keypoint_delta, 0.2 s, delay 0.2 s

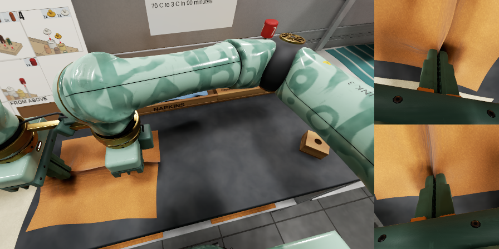R -107 351 148, 0 100 -2, -21 1 98, 2. L -262 349 127, 0 100 1, 20 1 -98, 2. Base. Head -12 54. Camera 385, 0 81 58, 100 0 0

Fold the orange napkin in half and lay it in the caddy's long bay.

R499444505500500504502500495 L499445501500500502502500494 B500500500
